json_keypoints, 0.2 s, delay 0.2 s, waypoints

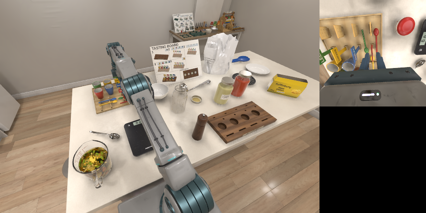R 755 40 135, 0 0 -100, -100 -3 0, 20. Base. Head -24 44. Camera -1 117 642, 66 -29 -69, -41 -91 0
{"arm": {"points": [755.4, 40.1, 255.2, 774.9, 40.8, 135.1, 735.1, 39.5, 135.2]}, "base": [0.0, 0.0, 0.000], "head": [-0.418, 0.767]}

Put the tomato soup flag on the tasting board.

{"arm": {"points": [757.5, 43.9, 237.3, 777.1, 44.6, 117.3, 737.3, 43.3, 117.4]}, "head": [-0.409, 0.760]}
